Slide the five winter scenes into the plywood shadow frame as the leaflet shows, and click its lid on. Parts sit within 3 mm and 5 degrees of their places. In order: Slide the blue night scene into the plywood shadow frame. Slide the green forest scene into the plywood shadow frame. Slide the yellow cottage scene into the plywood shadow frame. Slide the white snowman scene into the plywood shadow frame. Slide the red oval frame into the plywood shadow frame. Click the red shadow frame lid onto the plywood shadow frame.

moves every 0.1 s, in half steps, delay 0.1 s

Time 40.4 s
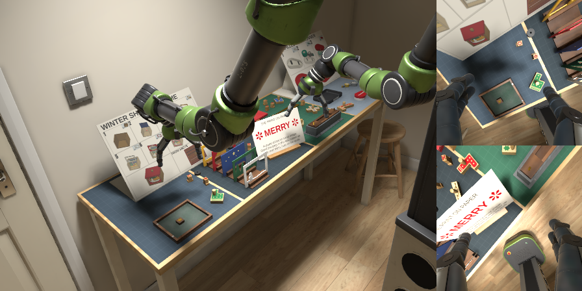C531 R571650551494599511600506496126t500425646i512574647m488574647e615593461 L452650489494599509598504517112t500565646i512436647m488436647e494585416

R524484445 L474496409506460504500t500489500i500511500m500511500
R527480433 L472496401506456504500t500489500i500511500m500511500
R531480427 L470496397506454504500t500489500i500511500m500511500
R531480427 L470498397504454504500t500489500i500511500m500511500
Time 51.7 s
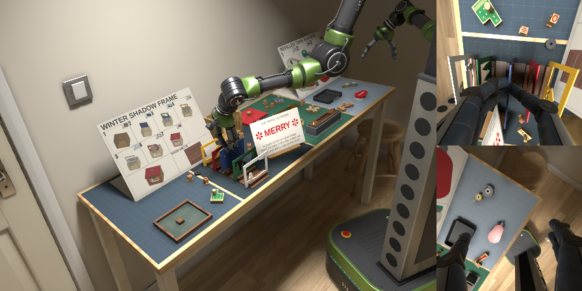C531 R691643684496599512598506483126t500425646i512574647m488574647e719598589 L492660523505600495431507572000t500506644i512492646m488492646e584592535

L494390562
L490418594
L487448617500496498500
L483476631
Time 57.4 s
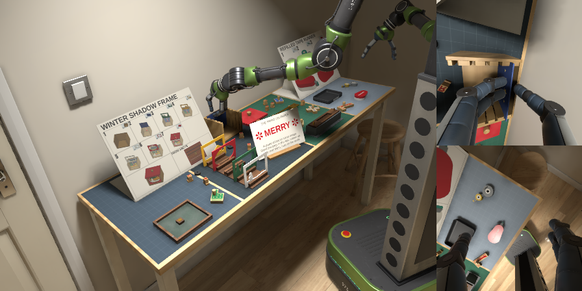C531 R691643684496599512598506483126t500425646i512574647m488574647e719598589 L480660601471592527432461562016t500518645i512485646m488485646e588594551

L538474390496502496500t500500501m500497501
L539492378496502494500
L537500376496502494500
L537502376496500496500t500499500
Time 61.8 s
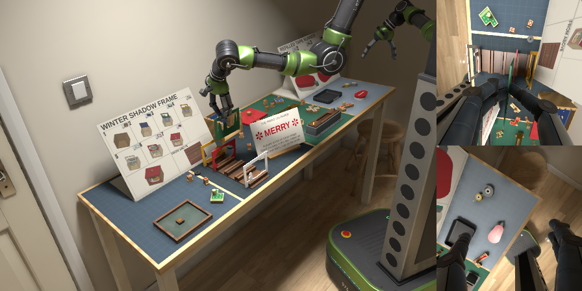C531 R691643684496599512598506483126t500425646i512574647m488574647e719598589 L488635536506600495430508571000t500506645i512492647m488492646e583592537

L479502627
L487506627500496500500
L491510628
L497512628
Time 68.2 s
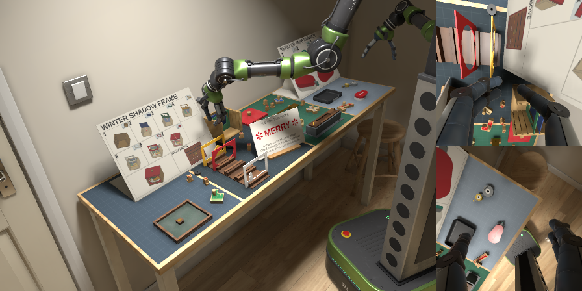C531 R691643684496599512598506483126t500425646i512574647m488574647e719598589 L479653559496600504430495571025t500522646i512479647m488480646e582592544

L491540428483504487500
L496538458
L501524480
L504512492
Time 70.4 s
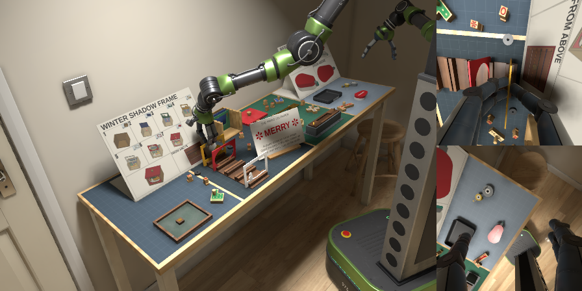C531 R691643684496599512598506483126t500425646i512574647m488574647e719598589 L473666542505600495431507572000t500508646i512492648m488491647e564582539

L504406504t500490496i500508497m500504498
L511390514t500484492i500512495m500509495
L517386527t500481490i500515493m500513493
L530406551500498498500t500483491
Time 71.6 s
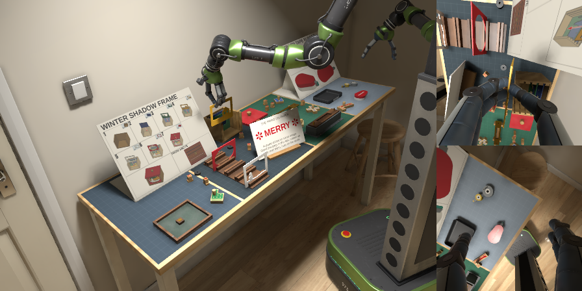C531 R691643684496599512598506483126t500425646i512574647m488574647e719598589 L485640576506600494429509569000t500506645i512493647m488492646e578590550

L512504606
L509502584500498500500
L508502558
L505498532
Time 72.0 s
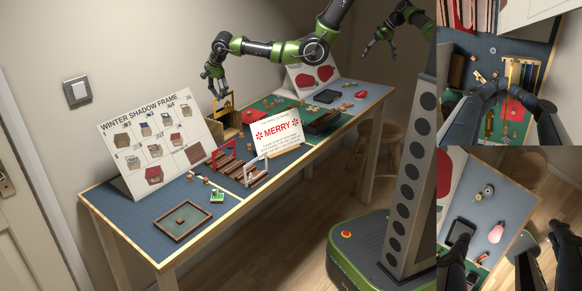C531 R691643684496599512598506483126t500425646i512574647m488574647e719598589 L487641594507600493427510568000t500506645i512493647m488492646e577589557

hold
hold
hold
L496500492502496500500
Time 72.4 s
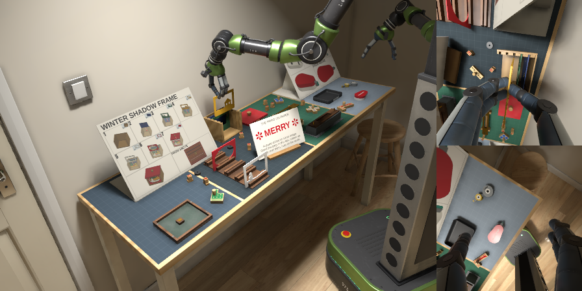C531 R691643684496599512598506483126t500425646i512574647m488574647e719598589 L487641599507600493427510568000t500506645i512493647m488492646e576588559

L489502486
L487504484502494498500
L489504486
L494506492502498500500
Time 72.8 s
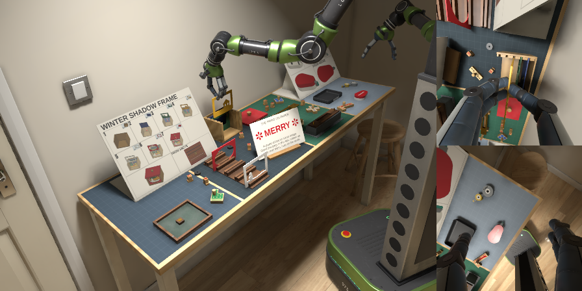C531 R691643684496599512598506483126t500425646i512574647m488574647e719598589 L485642597508600494426510566000t500506645i512493647m488492646e575588558

L498508496
L502512498
L504514498
L504514498
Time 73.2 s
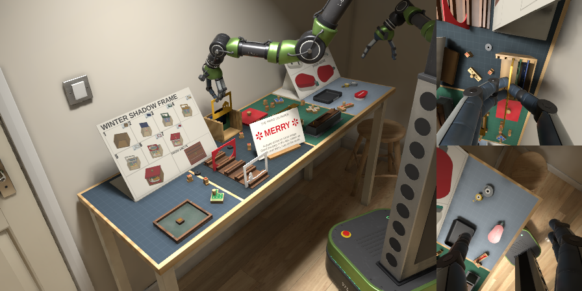C531 R691643684496599512598506483126t500425646i512574647m488574647e719598589 L484644596508600495425509566000t500506645i512493647m488492646e575587558

L502514500
L502512498
hold
hold
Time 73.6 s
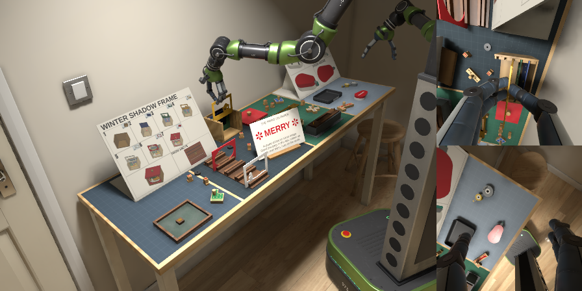C531 R691643684496599512598506483126t500425646i512574647m488574647e719598589 L484647596508600495425509566000t500506645i512493647m488492646e575587558

hold
L504512500502500504500t500484492m500514493
L506530500508500510500
L508550498515500517500
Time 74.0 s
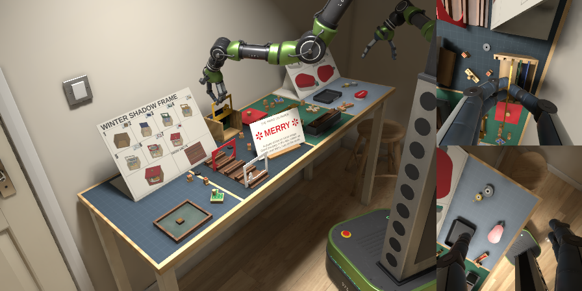C531 R691643684496599512598506483126t500425646i512574647m488574647e719598589 L484648596507600496425508566000t500506645i512493647m488492646e575587558

L508562496523498525500
L508566496527498531500
L508566496529500535500
L508556496529500535500
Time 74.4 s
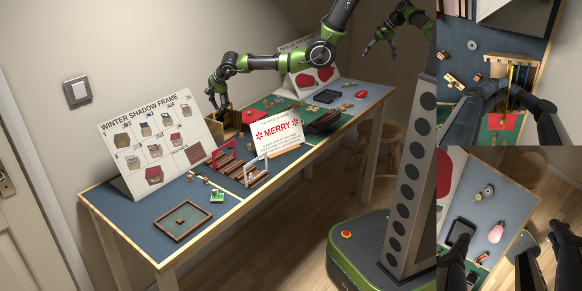C531 R691643684496599512598506483126t500425646i512574647m488574647e719598589 L485659597492599509425488566000t500507645i512493647m488492646e583591554

L506546494527498531500
L506530494521498523500
L504518496513498514500
hold
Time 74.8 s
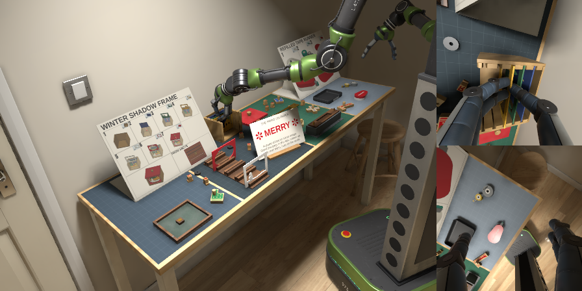C531 R691643684496599512598506483126t500425646i512574647m488574647e719598589 L485666596476594523429467562000t500508646i512493647m488493646e591595550

hold
Lm500512495
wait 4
L500498500
hold
hold
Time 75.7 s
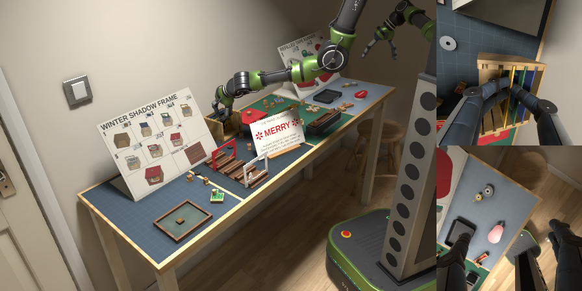C531 R691643684496599512598506483126t500425646i512574647m488574647e719598589 L485667596475594524429465561000t500508646i512493647m488493646e591595550

hold
L502498498502500504500t500486493i500510496m500509496
L502498498504500506500t500495498i500503499m500503499
L504498496504500506500t500501500i500499500m500499500
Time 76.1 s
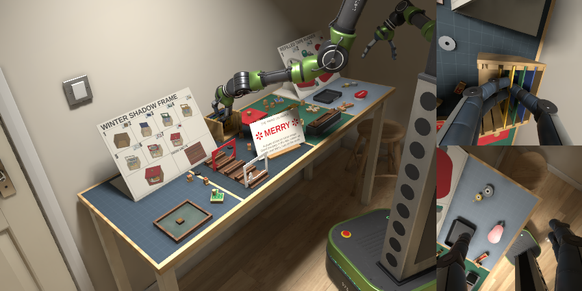C531 R691643684496599512598506483126t500425646i512574647m488574647e719598589 L485667596474593525429464561000t500508646i512493647m488493646e591595550

L506492496504500506500t500502500i500498500m500498500
L510476494t500503500i500497500m500497500
L512456488t500503499i500496500m500496500
L516442461498500498500t500512499i500488500m500488501
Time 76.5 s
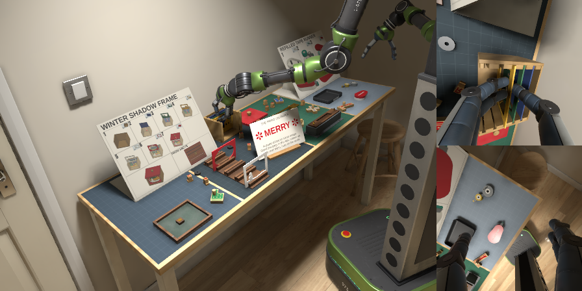C531 R691643684496599512598506483126t500425646i512574647m488574647e719598589 L486665596471592527431461561005t500512647i512491647m488490646e594596549

L521436433496502494500t500513498m500490501
L526454399492502490500t500508499
L525474379487504486500t500502500
L527492367485504485500t500498500
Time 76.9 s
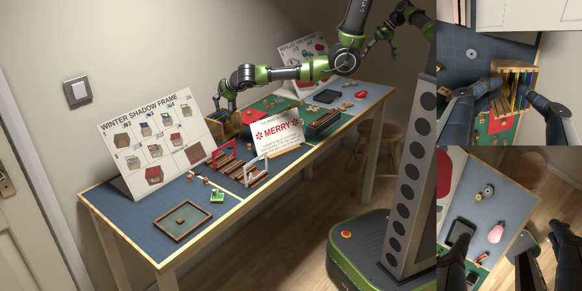C531 R691643684496599512598506483126t500425646i512574647m488574647e719598589 L489656583475594524430465562026t500523645i512480647m488480647e600597546

L527498365485504485500
L531500365485504485500
L535500367483504485500
L539498366483504487500
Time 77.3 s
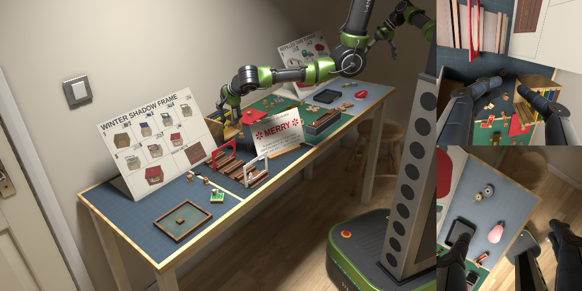C531 R691643684496599512598506483126t500425646i512574647m488574647e719598589 L494656560484597516429477566025t500522645i512479647m488480647e602597543

L543498368483504487500
L545498368483504485500
L549500370485504485500
L551500372483504485500
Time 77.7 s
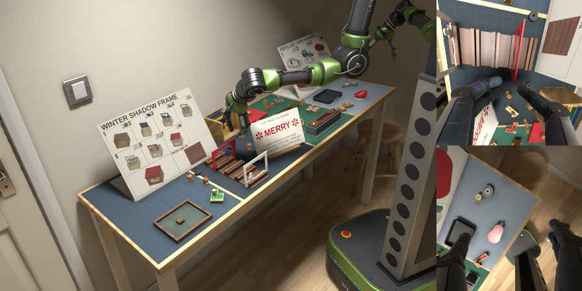C531 R691643684496599512598506483126t500425646i512574647m488574647e719598589 L502656537492599508429489570025t500522645i512479647m488480647e603598540

L555502374483504485500
L555508380483506485500
L552516390485504485500
L539526418
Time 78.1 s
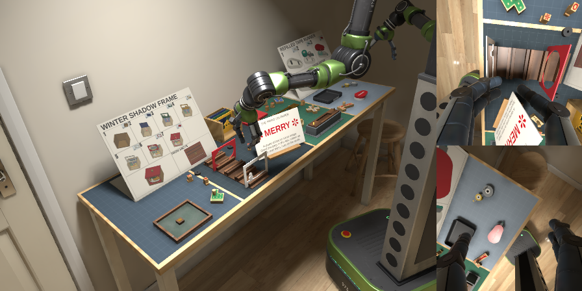C531 R691643684496599512598506483126t500425646i512574647m488574647e719598589 L511657516501600499431502572025t500522645i512479647m488480647e603597538

L524528447494502494500
L513522473
hold
hold
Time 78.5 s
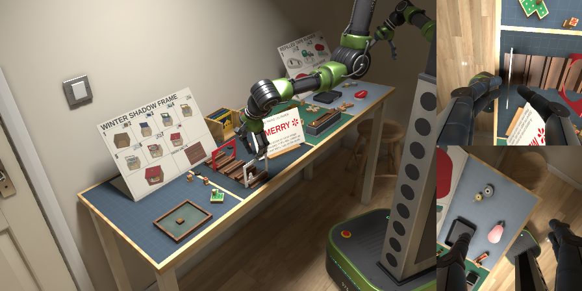C531 R691643684496599512598506483126t500425646i512574647m488574647e719598589 L516661507505600495432507573025t500522645i512479647m488480647e602597536

hold
L496506494t500496500i500505500m500505500
L487512486500498500500m500506500
L483520481t500495500i500506500
L481524481t500495500i500506500m500506500
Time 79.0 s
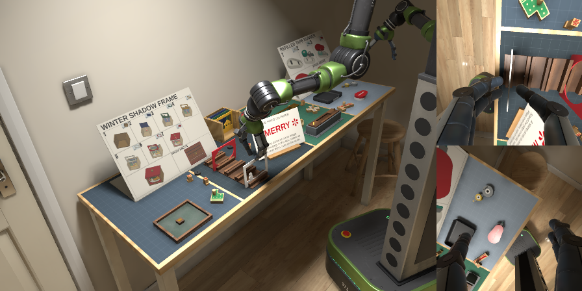C531 R691643684496599512598506483126t500425646i512574647m488574647e719598589 L515662506505600495431507572019t500519645i512482647m488483647e601597535

L485524485500498500500t500495500i500506500m500506500
L490520488t500495500i500506500m500506500
L496514492t500495500i500506499m500506499
Lt500495500i500506499m500506499
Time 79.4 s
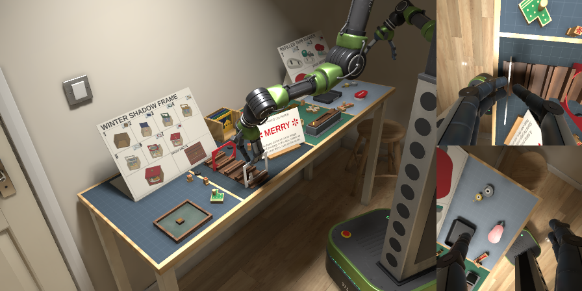C531 R691643684496599512598506483126t500425646i512574647m488574647e719598589 L512666503505600495431507572007t500513645i512489647m488489647e597596533

Lt500495500i500505500m500505500
L502494498t500499500i500501500m500501500
L502478498t500494497i500504498m500504498
L502458498t500488493i500509495m500509495
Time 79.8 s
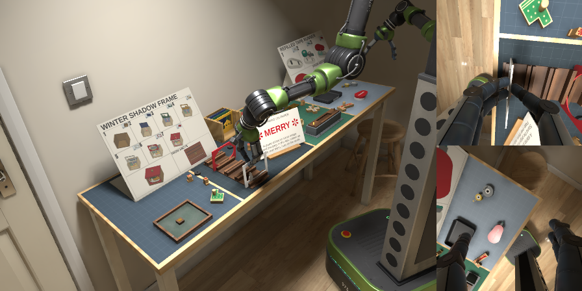C531 R691643684496599512598506483126t500425646i512574647m488574647e719598589 L511667503505600495430507572000t500510646i512493647m488493647e596596532

L500426500t500484491i500512494m500512494
L496402506m500512494
L487388521t500486493i500512494m500513494
L474390539
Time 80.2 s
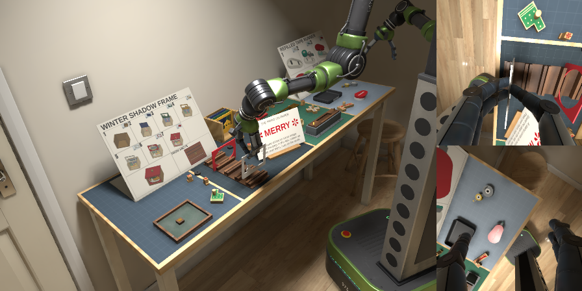C531 R691643684496599512598506483126t500425646i512574647m488574647e719598589 L511656503505600495430507572000t500508644i512494646m488494646e597596533

L457410564
L441438584500498500500
L434468599
L432486607500498500500
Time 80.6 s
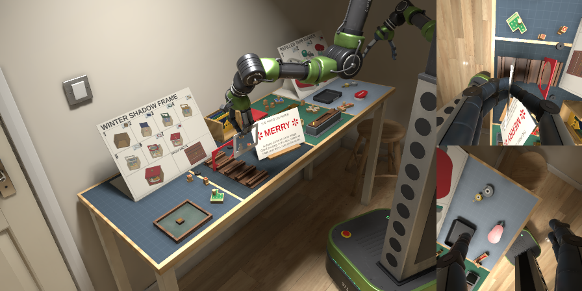C531 R691643684496599512598506483126t500425646i512574647m488574647e719598589 L504640513505600494430507571000t500508644i512494646m488494646e593595534

L436498613500498498500
L443502616
L453502620
L461500624500498502500
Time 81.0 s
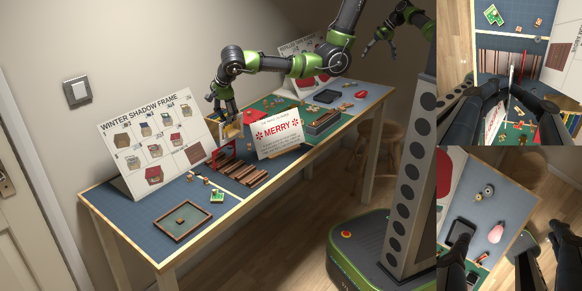C531 R691643684496599512598506483126t500425646i512574647m488574647e719598589 L492639532506600494429509570000t500508644i512494646m488494646e586593538

L473502627
L483502629
L495502628500498500500
L503502630
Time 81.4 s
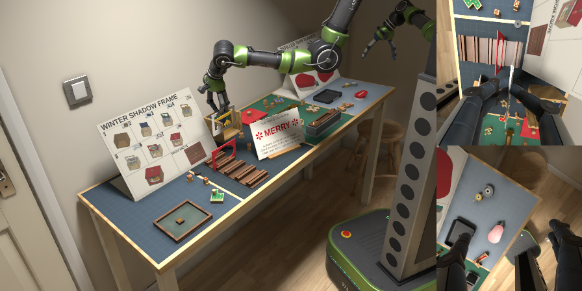C531 R691643684496599512598506483126t500425646i512574647m488574647e719598589 L486640554506600494429509570000t500508644i512494646m488494646e581592544

L513502630
L519502627
L523502621502498500500
L522500611
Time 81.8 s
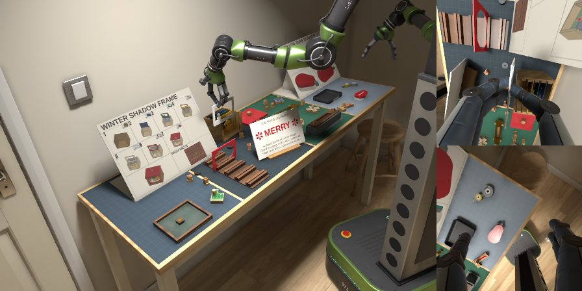C531 R691643684496599512598506483126t500425646i512574647m488574647e719598589 L487641577507600493428510569000t500508644i512494646m488494646e580591551

L519500587500498500500
L514500561
L509500534
hold
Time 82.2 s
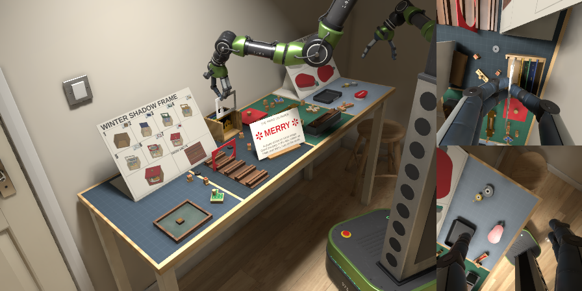C531 R691643684496599512598506483126t500425646i512574647m488574647e719598589 L490641594507600493428510568000t500508644i512494646m488494646e580590556

hold
hold
L496498492502498498500
L491500484
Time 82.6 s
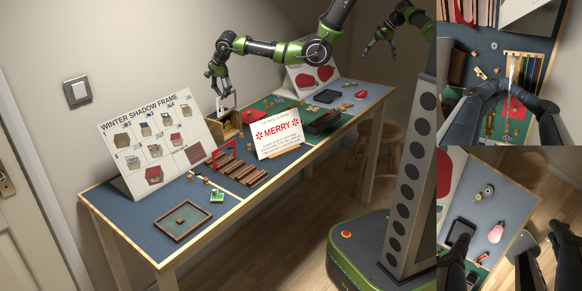C531 R691643684496599512598506483126t500425646i512574647m488574647e719598589 L490641595507600493427510568000t500508644i512494646m488494646e580590557

L489502482500498496500
L493504486
L498508492
L502510496
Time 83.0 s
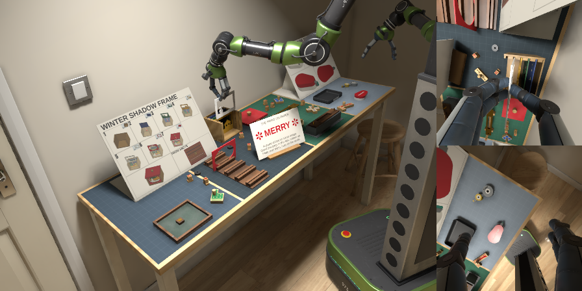C531 R691643684496599512598506483126t500425646i512574647m488574647e719598589 L488642593509599493427511567000t500508644i512494646m488494646e578589557

L502512498t500487494m500513493
L502514498
L502516498
L504516498
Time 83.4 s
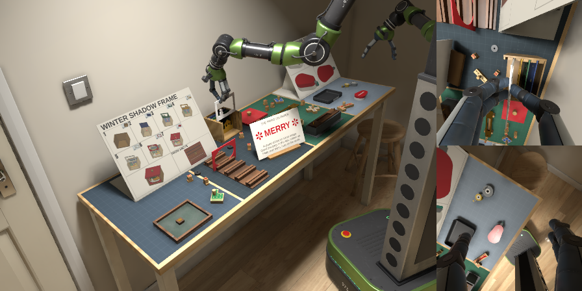C531 R691643684496599512598506483126t500425646i512574647m488574647e719598589 L488645593509599493427511567000t500508644i512494646m488494646e578589556

hold
hold
L502500500
hold
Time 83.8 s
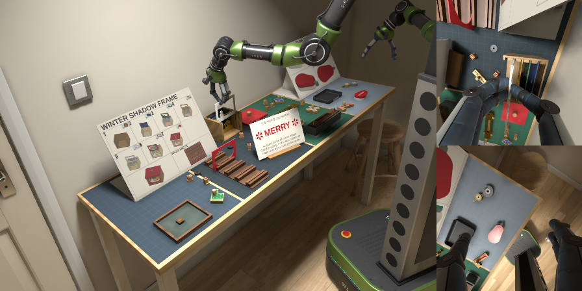C531 R691643684496599512598506483126t500425646i512574647m488574647e719598589 L488647593509599493427511567000t500508644i512494646m488494646e578589556

hold
hold
L504512498502498504500
L506530498508498510500
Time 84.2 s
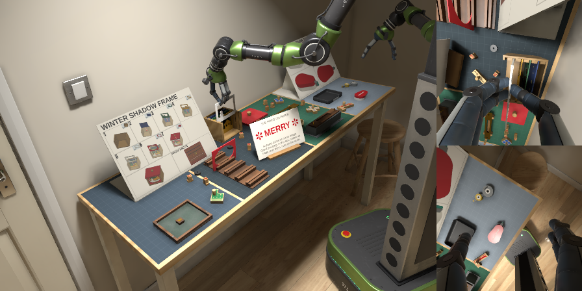C531 R691643684496599512598506483126t500425646i512574647m488574647e719598589 L488647593509599493427511567000t500508644i512494646m488494646e578589556

L508550498515500517500
L508560498523500525500
L508566496529500531500
L508566496531500533500
